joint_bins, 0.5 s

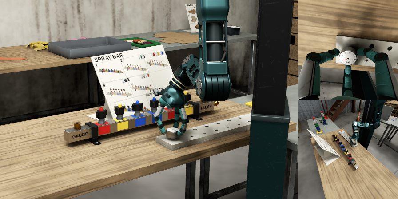R joints 68 -20 119 40 -99 93, 209 -136 59, 0 0 -100, -91 -42 0, 54, tips 0 -35 152, 31 18 152, -30 18 153. Torso joints 823. Base. Camera -82 1456 647, 22 -93 -28, -97 -23 0

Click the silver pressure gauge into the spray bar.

127 128 123 127 133 125 47 128 155 113 96 110 104 160 110 103 128 128 128 128
